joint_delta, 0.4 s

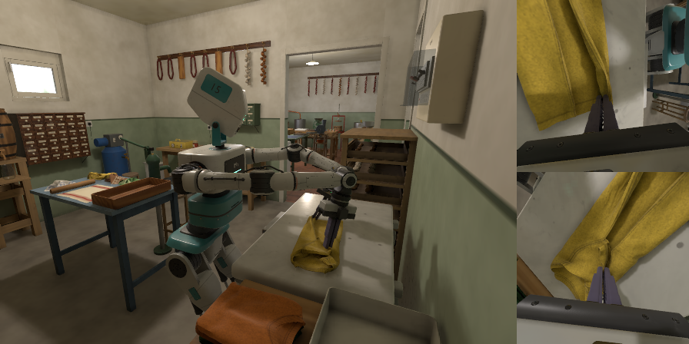R joints 94 3 -99 36 -81 100 -91, 577 -119 891, -17 -12 -98, 81 55 -21, 4. L joints 98 14 -114 50 -55 102 -58, 493 160 877, -47 0 -88, -88 1 47, 3. Torso joints 304. Base. Camera 640 -1013 1388, -34 91 -24, 94 35 -1

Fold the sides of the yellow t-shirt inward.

R503522505539500483518519 L532547501611474429549520 B500500500
